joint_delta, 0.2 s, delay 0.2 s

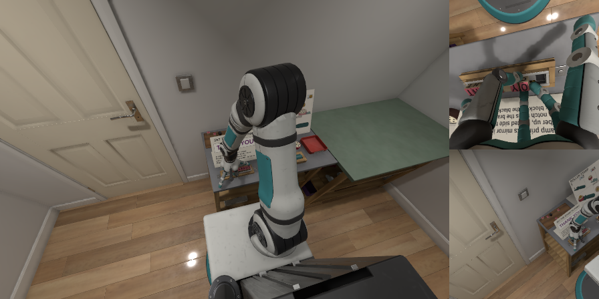R joints -9 24 135 -14 19 -4, 423 36 35, 3 -7 -100, 91 42 0, 21, tips 0 -18 147, 106 -34 135, 11 15 147, -11 16 147, -109 -35 133. Torso joints 640. Base. Camera 14 170 818, 59 -14 -80, -23 -97 0

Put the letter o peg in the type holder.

R505502500499498496498t500500500i500500500m500500500r500500500l500500500
